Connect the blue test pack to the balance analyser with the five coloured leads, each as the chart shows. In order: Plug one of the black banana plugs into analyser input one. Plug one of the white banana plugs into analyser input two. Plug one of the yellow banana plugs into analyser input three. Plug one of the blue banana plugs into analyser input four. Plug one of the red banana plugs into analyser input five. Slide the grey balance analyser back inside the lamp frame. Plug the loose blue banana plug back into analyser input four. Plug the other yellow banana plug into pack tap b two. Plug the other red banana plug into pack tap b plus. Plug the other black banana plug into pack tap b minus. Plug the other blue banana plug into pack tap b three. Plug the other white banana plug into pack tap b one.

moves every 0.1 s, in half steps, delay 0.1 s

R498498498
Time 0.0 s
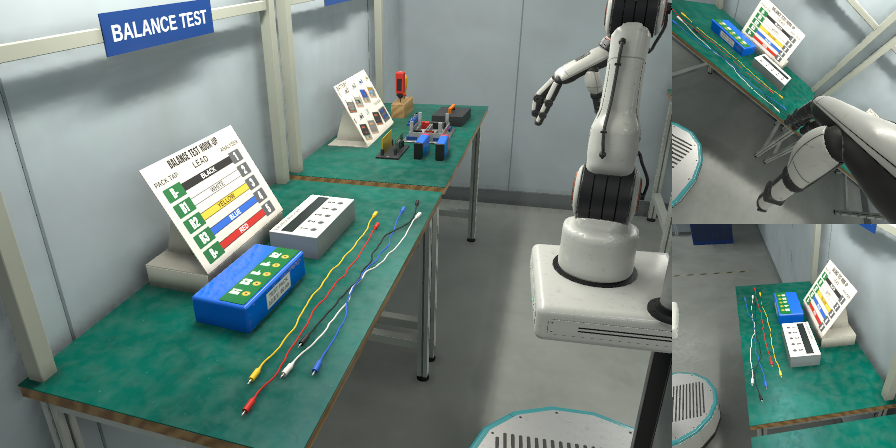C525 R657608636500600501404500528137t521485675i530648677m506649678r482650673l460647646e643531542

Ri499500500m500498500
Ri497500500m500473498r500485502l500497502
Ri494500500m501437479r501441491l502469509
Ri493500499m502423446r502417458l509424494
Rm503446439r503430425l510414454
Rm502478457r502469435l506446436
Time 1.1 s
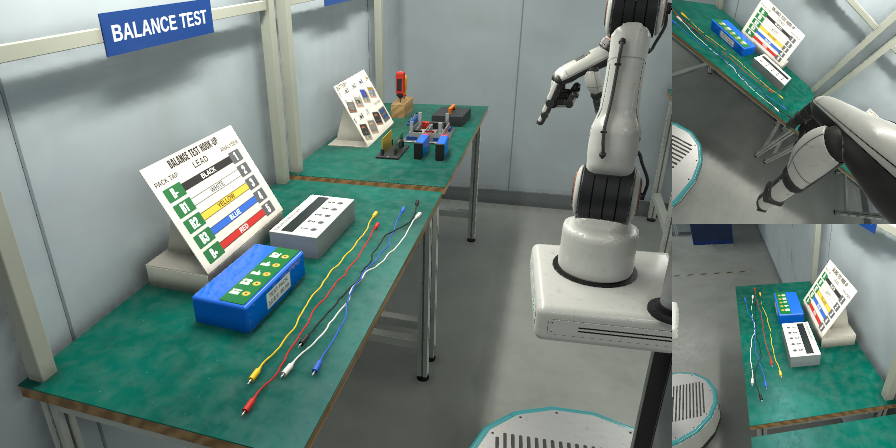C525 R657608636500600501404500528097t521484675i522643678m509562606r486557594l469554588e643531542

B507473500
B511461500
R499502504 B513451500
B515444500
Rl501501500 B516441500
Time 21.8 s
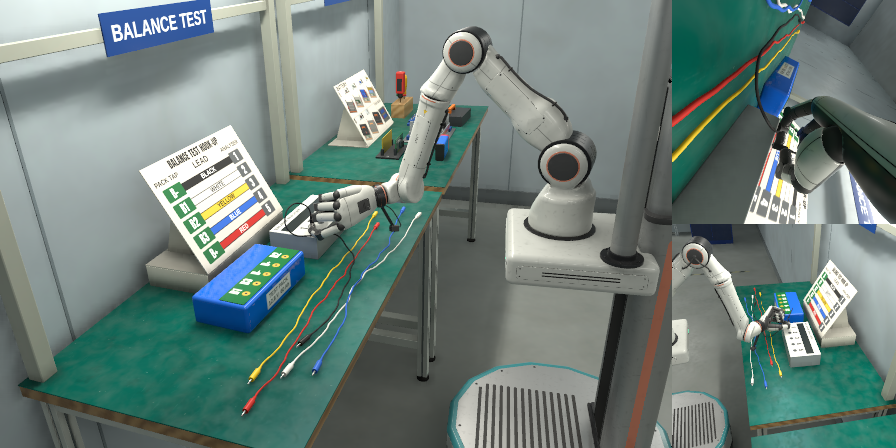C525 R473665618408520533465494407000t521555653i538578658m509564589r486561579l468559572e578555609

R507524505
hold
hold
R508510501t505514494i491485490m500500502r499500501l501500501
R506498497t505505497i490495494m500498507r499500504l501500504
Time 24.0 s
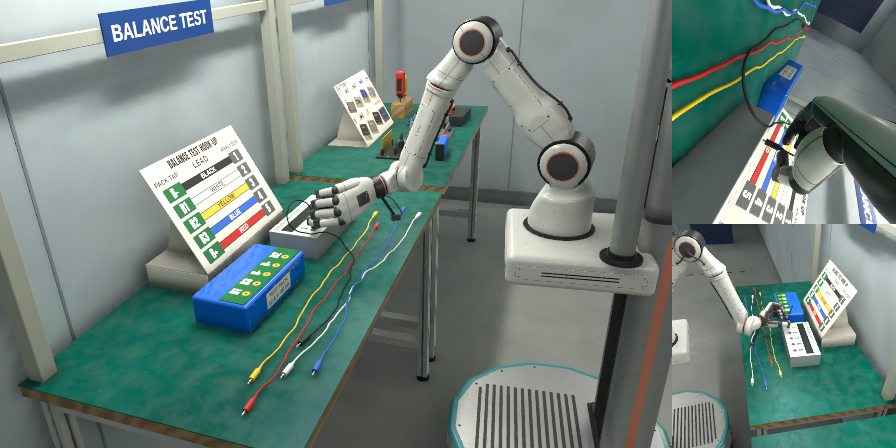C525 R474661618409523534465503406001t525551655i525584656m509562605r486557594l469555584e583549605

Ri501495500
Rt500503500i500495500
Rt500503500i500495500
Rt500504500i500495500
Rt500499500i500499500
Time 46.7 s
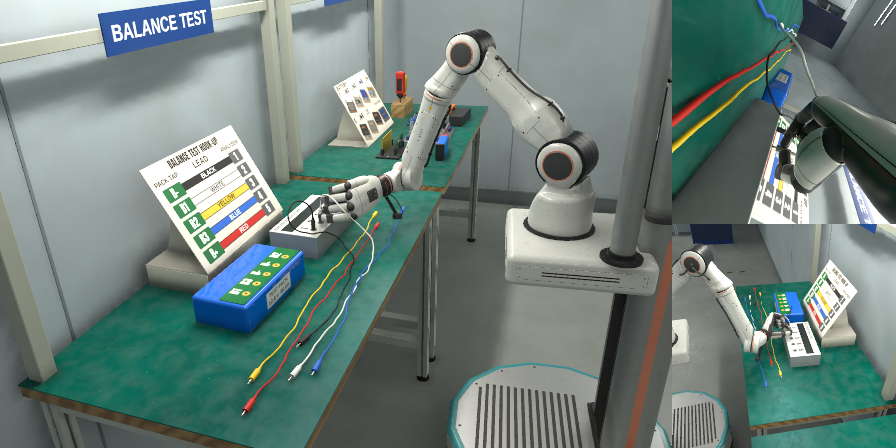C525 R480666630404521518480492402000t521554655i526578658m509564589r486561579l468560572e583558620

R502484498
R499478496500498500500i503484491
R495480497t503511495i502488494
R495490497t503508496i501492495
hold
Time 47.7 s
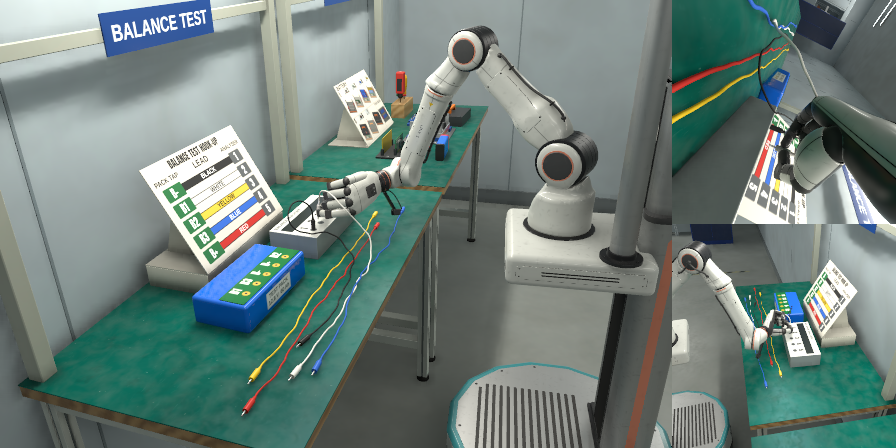C525 R479662629404522517481492402000t523553655i526578657m509564589r486561579l468560572e584556618

hold
hold
R499504504502500502500
R497508507
R497508505
R500504502
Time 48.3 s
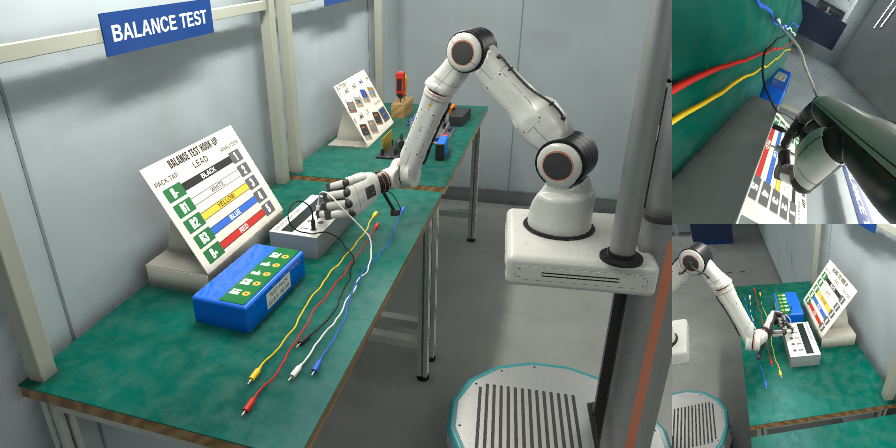C525 R478664630404521517481493402000t523553655i526578657m509564589r486561579l468560572e583557619

R502504500
R504506499500502500500
R502508500
R502508498
R502510498t503509496i502491495
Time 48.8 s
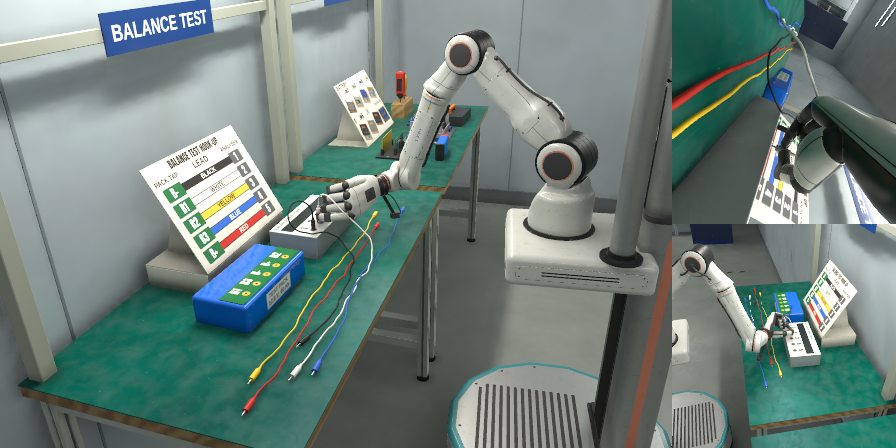C525 R478665630404521518480493402000t523553655i526578657m509564589r486561579l468560572e582558620

R502512498t503511495i502489494
R502510500t503512495i502488494
Rt504513494i503486493
Rt504515493i503485492
Rt504516492i503483490
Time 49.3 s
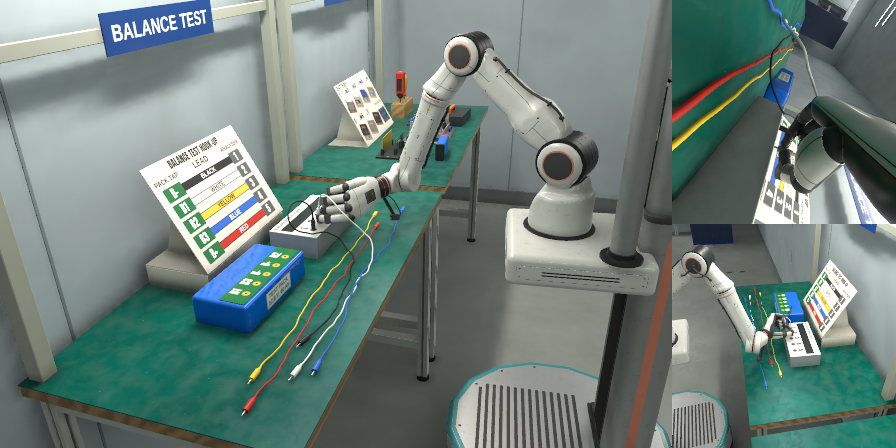C525 R478666630404521518480493402000t522554655i526578658m509564589r486561579l468560572e582559620

hold
R502496500
R504482501500498500500i493485490
R508482499
R507480495t506512494i492488492
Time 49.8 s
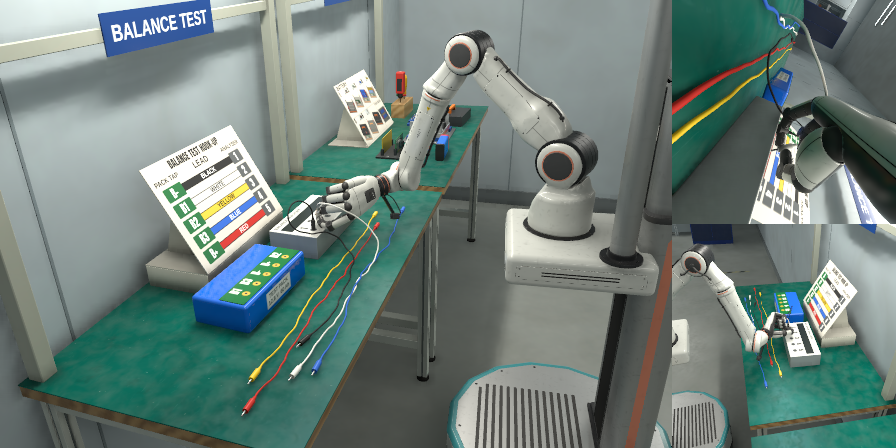C525 R478664630404522517481493402000t519555654i534577659m509564589r486561579l468560572e583557619

R505488493t506508497i495490494
Rt506507497i498490494
hold
Rt504509496
hold
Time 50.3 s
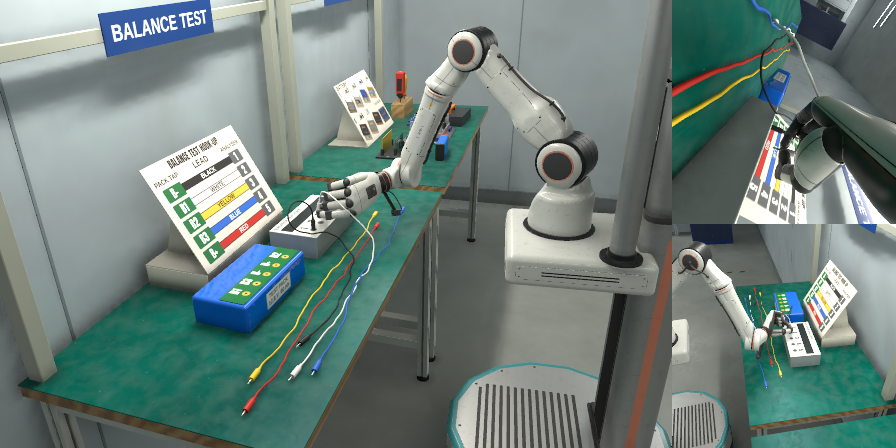C525 R479663629404521517481493402000t522553655i526578659m509564589r486561579l468560572e584556619

hold
hold
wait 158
R502496500
R502494500
R502488500
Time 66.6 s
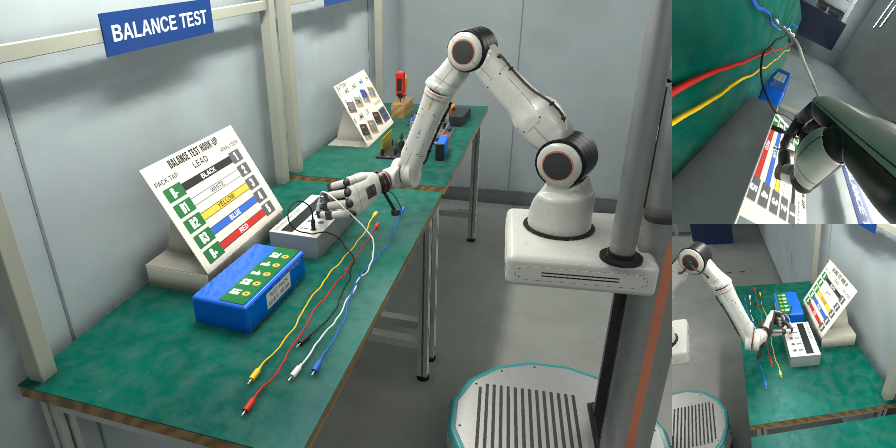C525 R479662629404521517481493402000t522553655i526578659m509564589r486561579l468560572e584556619

R502480500
R502472500
R503468495
R515474481500492498500
R527482465502484498500
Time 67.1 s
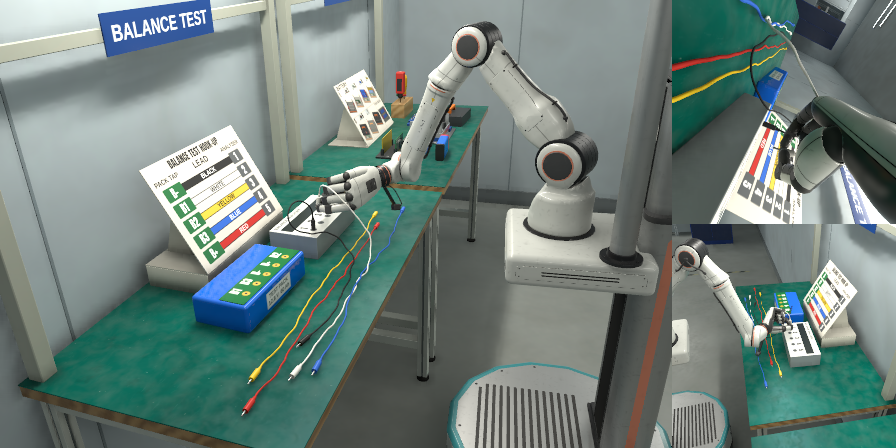C525 R479657628404522516482493402000t522553655i526578659m509564589r486561579l468560572e587552616

R529488453502476498500
R523494444503466495500t504511495i502488493
R525500441505460491500t504513494i502486492
R529506443506456489500t504514493i502485491
R538512445508452487500t504516492i503484490
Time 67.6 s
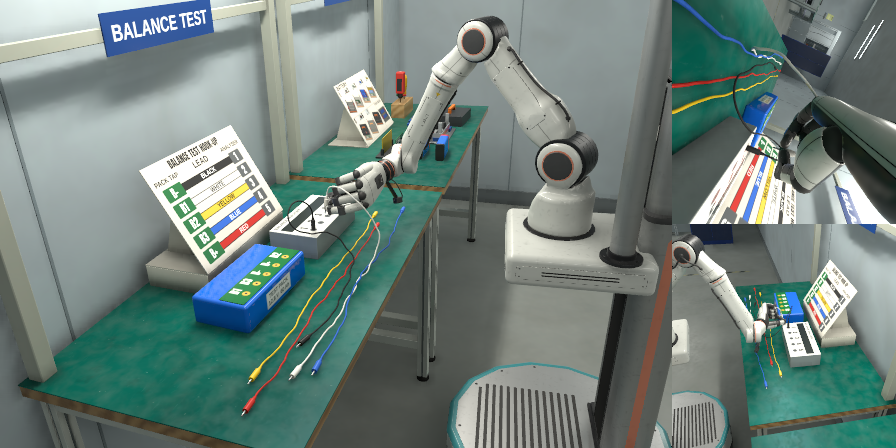C525 R486656613404527490509497400000t522553656i526578659m509564589r486561579l468560572e588550614

R543518453509452482500t505517491i504482489
R551524465513450478500
R557528479516450475500
R560530496520452472500
R560530510523456470500
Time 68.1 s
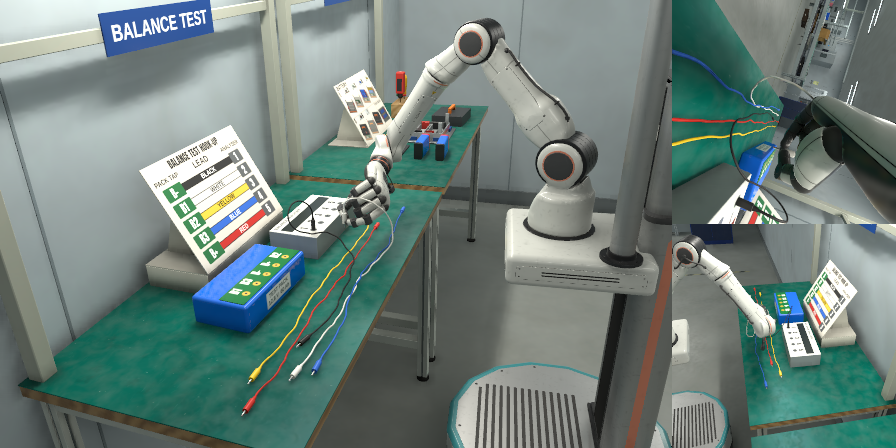C525 R501663602423547456551503414000t522553656i526578659m509564589r486561579l468560572e586552614

R561530527527458469500
R561530541529460469500
R556526556533464466500
R552522569537466466500
R548514581539470467500
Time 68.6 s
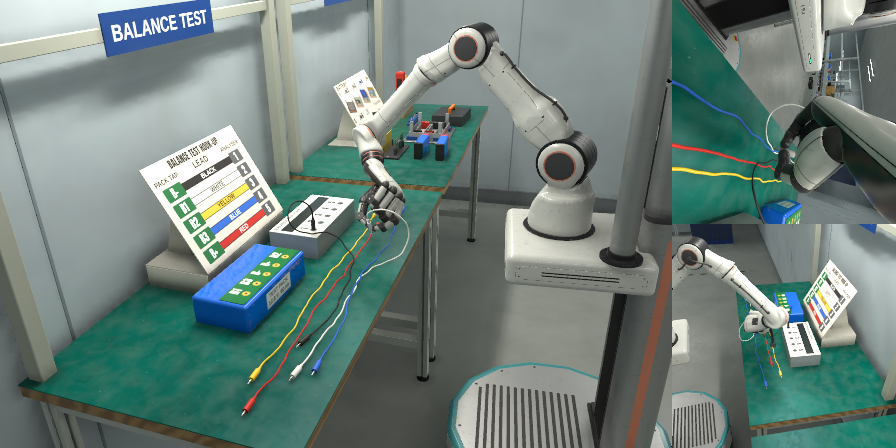C525 R518672612458577452579504438000t522553656i526578659m509564589r486561579l468560572e582554613

R543510590542474469500
R534504598546476470500
R527500603548478470500
R521496602546484474500
R516494599545486477500
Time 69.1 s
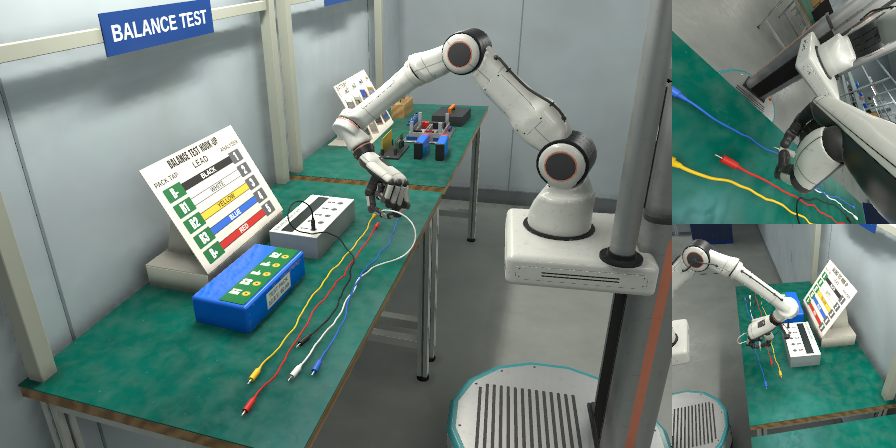C525 R530675640490598480591501459000t522553656i526578659m509564589r486561579l468560572e577558613

R508492590543488481500
R503498581540490483500
R499508571536490486500
R499522559531492489500
R500532536519496495500
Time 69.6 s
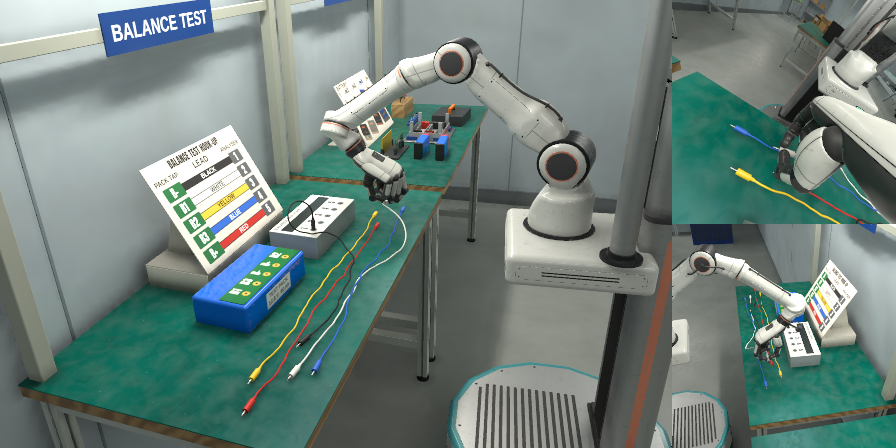C525 R532675664505599514595500468000t522553656i526578659m509564589r486561579l468560572e572564613

R501536516512498498500
R501524504
hold
hold
R504510497t504513494i503486492m500500499l500500499
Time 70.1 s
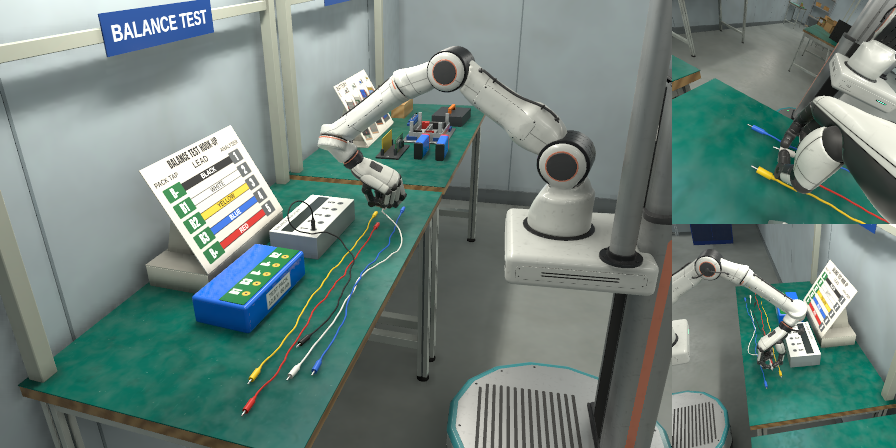C525 R532681668507597521595500469000t522553656i526578659m509564589r486561579l468560572e570567614

R504524499t503509496i502490495r499501499
R502530500
R502528500l501500500
R502522498m500500501
R502518498
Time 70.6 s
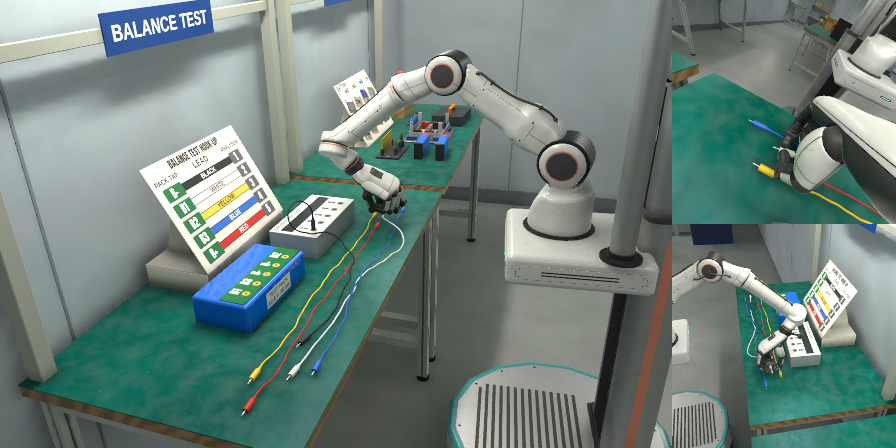C525 R532688668507597522595500469000t522553656i526578659m509564588r485562578l468560571e568570615

hold
R502500500
R502498500
hold
Rt502507497i501493496r500500501
Rt501502499i501497499r500499500
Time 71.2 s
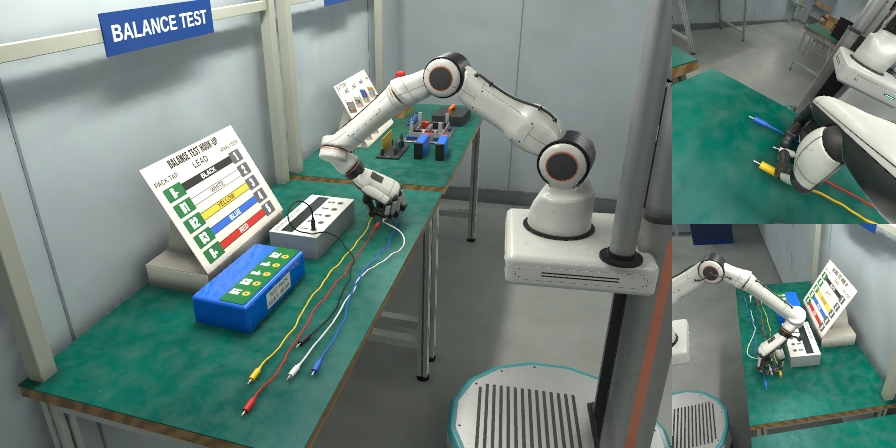C525 R532690668507597522595500469000t522553656i526578659m509564589r485562578l468560571e568571615

Rt500499500i500501500r500500499l500501500
Rt500499500r500500499l500500499
Rt500498500i499502500l500499500
Rt500497500i499503500l501500500
Rt501494500i499507499m500498505r500500504l501499502
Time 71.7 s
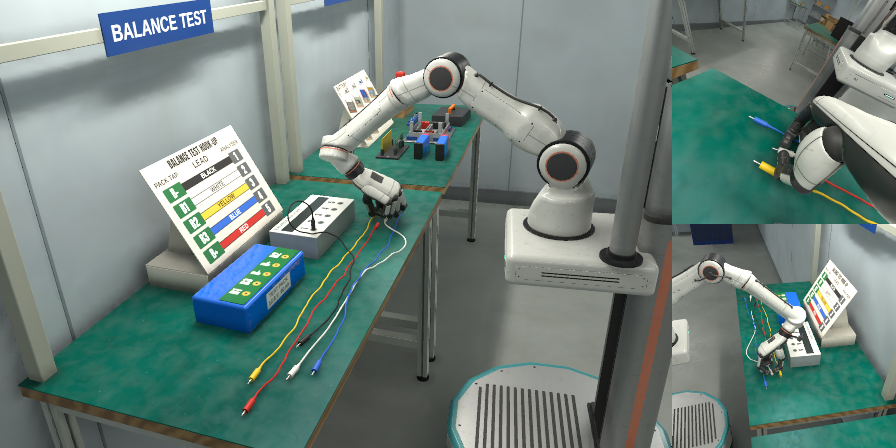C525 R532689668507597521595500469000t522551656i526579659m509564589r485561578l468560571e568570615

Rt501494499i499508498m500496506r500498505l502497507
Rt502497499m500499508r500497510l502495507
Ri500502499m500500509r500498505l501498508
Rm500500509r501496506
Rm500500503r500498505l500501504
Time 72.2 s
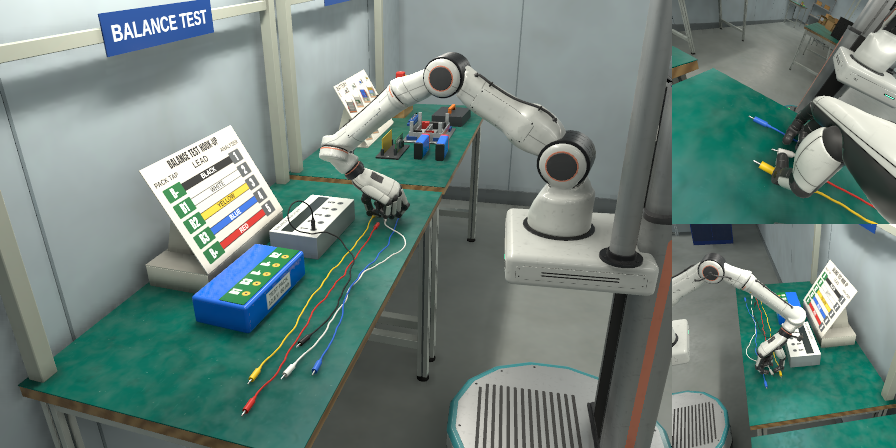C525 R532689668507597521595500469008t524546655i525588657m509562600r486558587l469556580e568570615

Rm500500503
Rm500500503l501500502
Rm500500503r500501502
Rr500501502l501499501
R502496500
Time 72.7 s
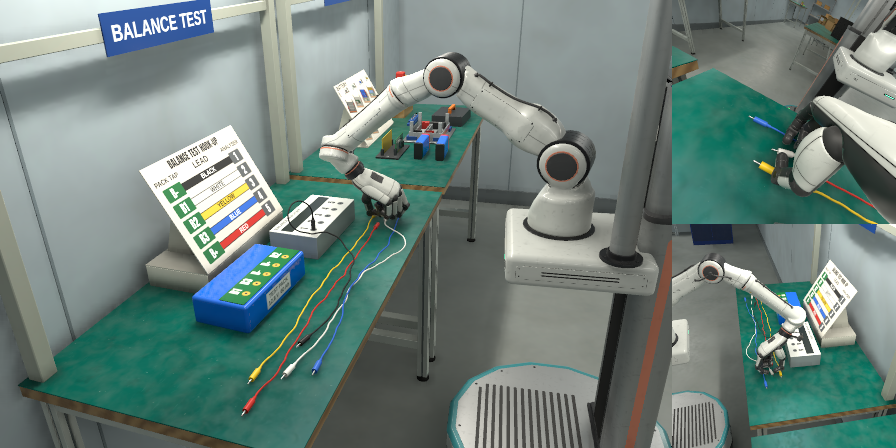C525 R532689668507597521595500469008t524546655i525588657m509561605r486557593l470556584e568570615

R500488500
R499478496
R496468486
R494464477
R494468475
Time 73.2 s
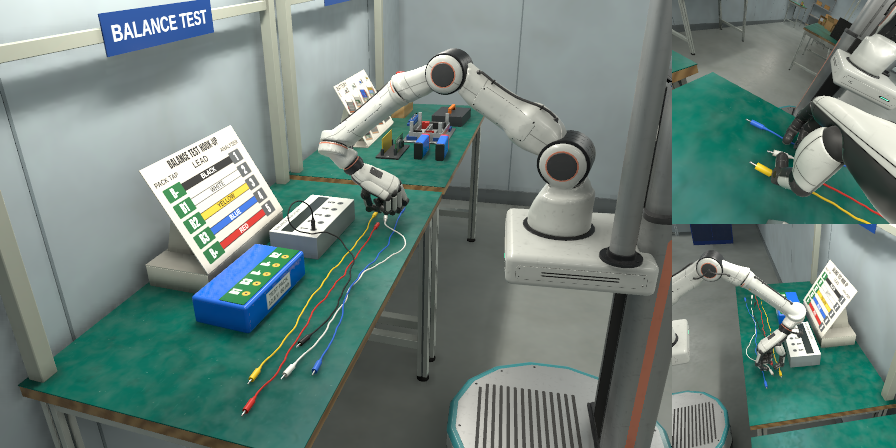C525 R531683665506597521595501469008t524546655i525588657m509561605r486557594l470555584e569567613

R494472475
R495484485
hold
hold
hold
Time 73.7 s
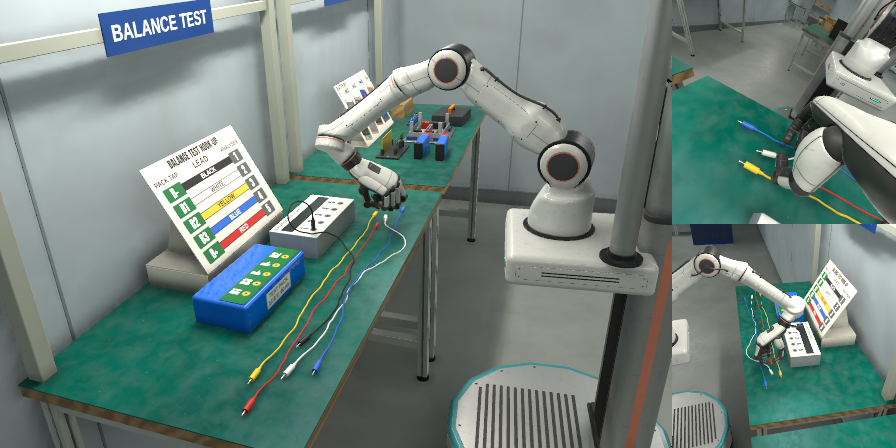C525 R530680662507597522595500469008t524546655i525588657m509561605r486557594l470555584e570565611

hold
R505516505500486500500
R508532511500474500500
R509540509500472498500
R507538507500476500500
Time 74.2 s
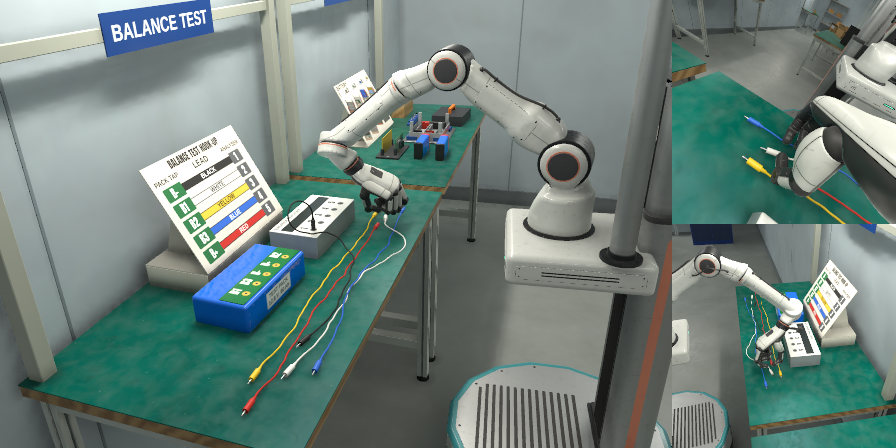C525 R531686664504597522599499483008t524546655i525588657m509561605r486557594l470555584e569566610

R502534502500486500500
R502524500
R500512500
R502504500
hold
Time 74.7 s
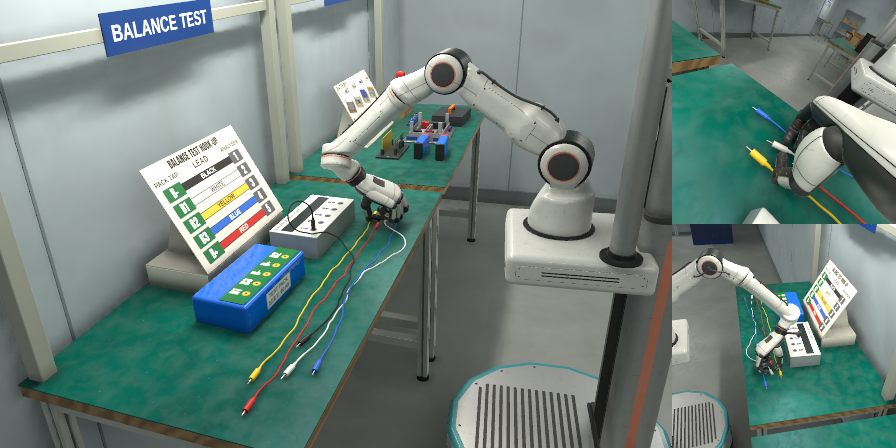C525 R531691664503597522599499489007t524546654i525587657m509561605r486557594l470555584e568567610

Rt500500501i500499500
Rt500501501i500498500
R504502499t500504501i500495500
hold
R504500499i501495500
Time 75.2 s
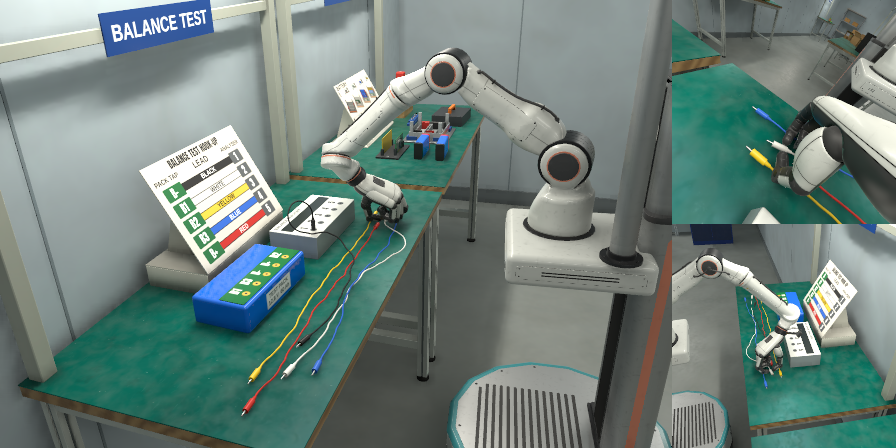C525 R531691664503597522599499489002t524549654i525584657m509561605r486557594l470555584e568567610

Rt500502500i501495500
Rt500503500i501495500
Rt500503500i500495500
Rt500501500i500498499
Rt501505498i501494497m500500497r500501497l500501498
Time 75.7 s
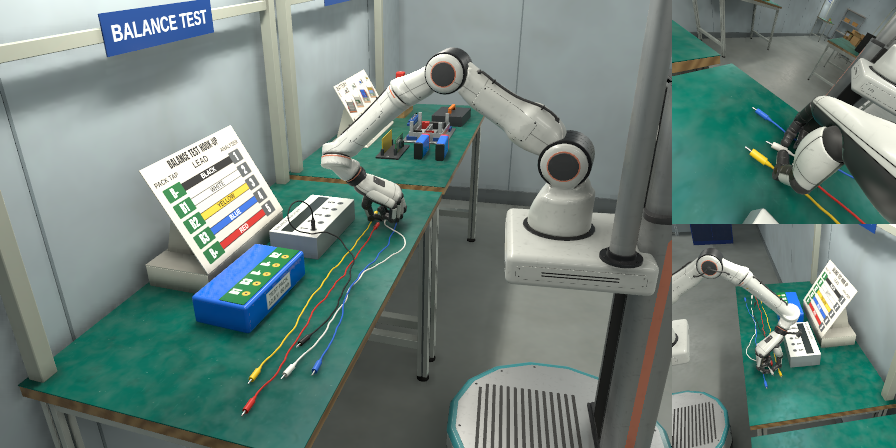C525 R531691664503597522599499489000t524551655i526579657m509561605r486557594l470555584e568567610

Rt501510496i502490495m500499495r500500496l501500496
Rt501511495i502489494r500500496l501501496
Rm500500495r500500496l501501496
Rm500500495r500500496l501501496
Ri502490495r500501496
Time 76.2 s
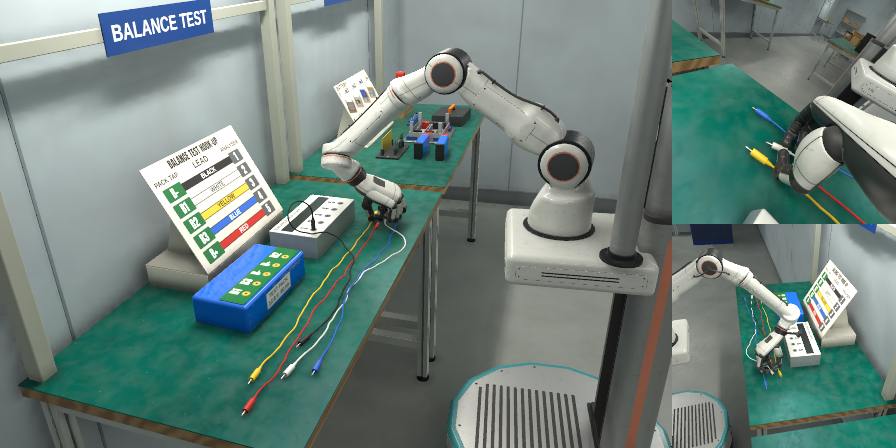C525 R531691664503597522599499489000t524552654i526578656m509561597r486557587l470557578e568567610

Rm500500496r500501496l500501497
Rm500500496r500501496l500501497
hold
Rm500501497r499501497l500501497
hold
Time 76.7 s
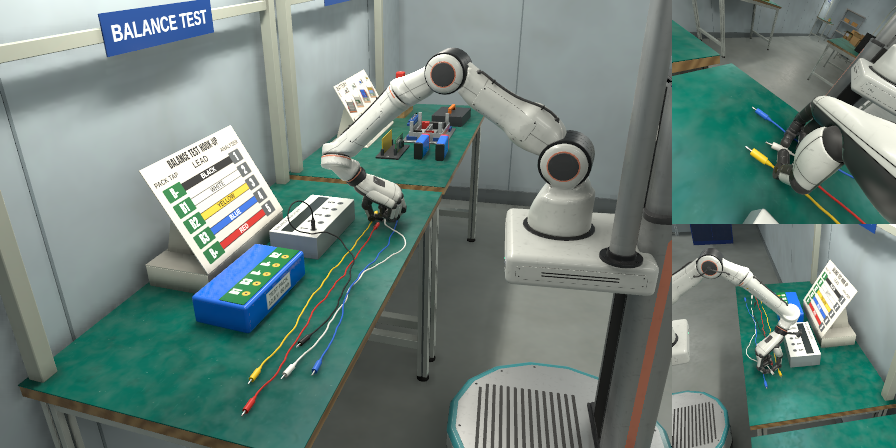C525 R531691664503597522599499489000t524553654i527578656m509561592r486558582l470558574e568567610

Rm500502498r499502498l500501498
hold
Rm500502498r500502499
hold
R502498498t502511495i502489494
R502484498t502514494i502486493
R501466496498500502500i502486492
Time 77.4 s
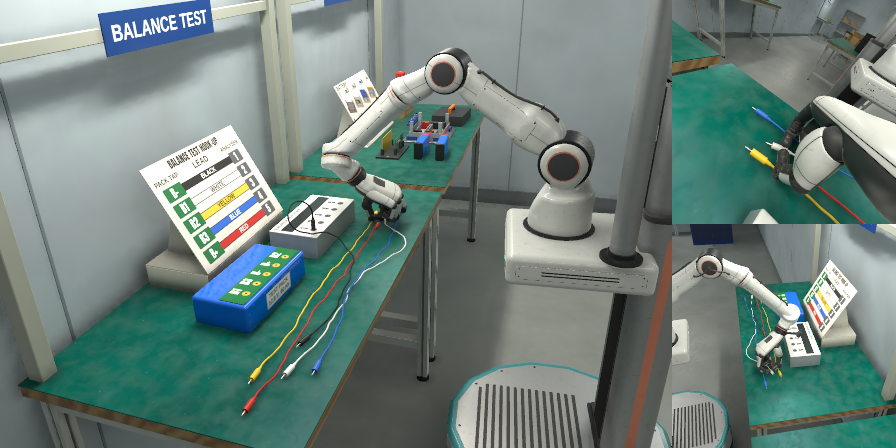C525 R531690664503597522599499489000t524553654i526577656m509564589r486561580l469559572e568567610

R503454479491504506500
R506456461483510507500
R505468442475512510500
R501482429470514513500
R497490419466518516500
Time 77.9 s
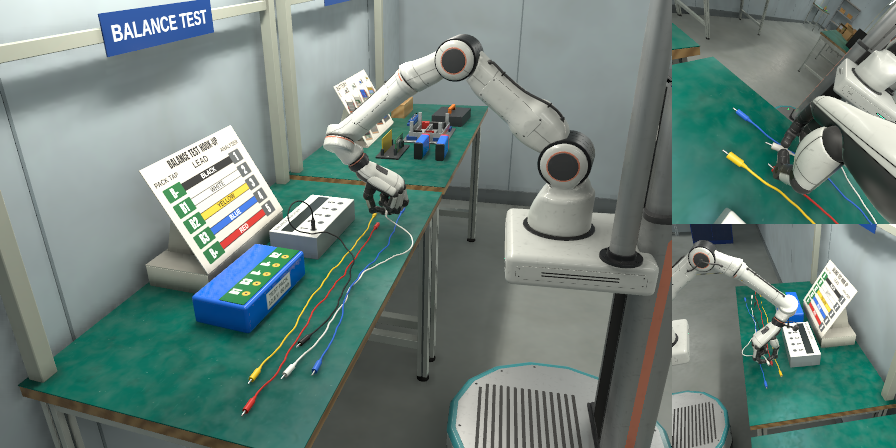C525 R531681651496600505598505480000t524553654i526577657m509564589r486561580l469559572e575558608

R492490414462520518500
R485488405459522523500
R478486400457526525500
R468480404458528527500
R459474409456530531500
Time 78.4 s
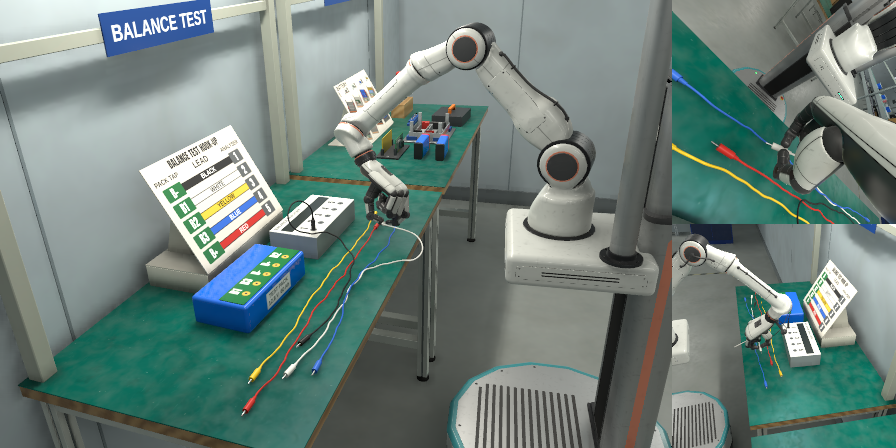C525 R524678624473593475589514456000t524553654i526577657m509564589r486561580l469559572e581551607

R453468421461530533500
R446464432463532532500
R442456444465536534500
R438452457467538534500
R437446472471538533500
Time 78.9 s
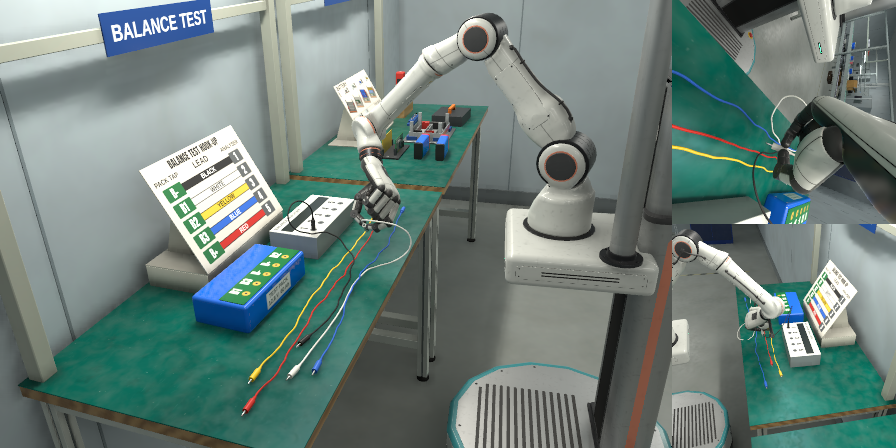C525 R507667606439570463566518427000t524553654i526577657m509564589r486561580l469559572e588547607

R437444484471542533500
R441442501475542532500
R442442515477544532500
R446444529480546529500
R454450540482546527500
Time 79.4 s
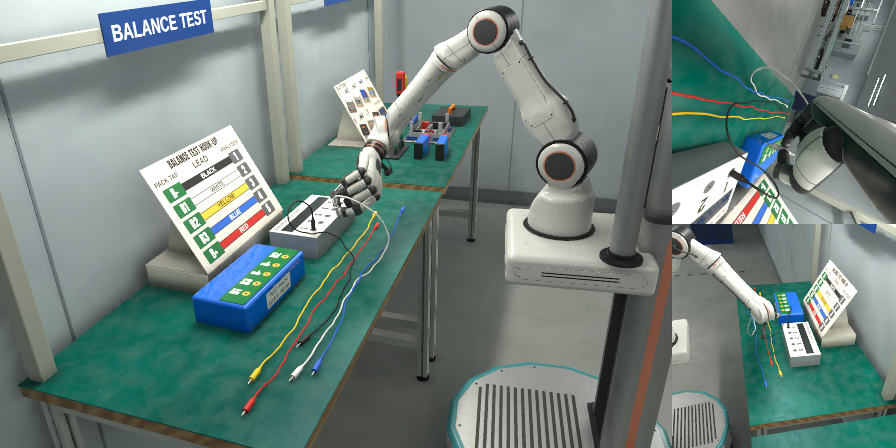C525 R488650608412542481527512404000t524553654i526577657m509564589r486561580l469559572e594543606

R463458548486544525500
R472464553487542522500
R479474556491538518500
R485484555492534513500
R489500546494528511500
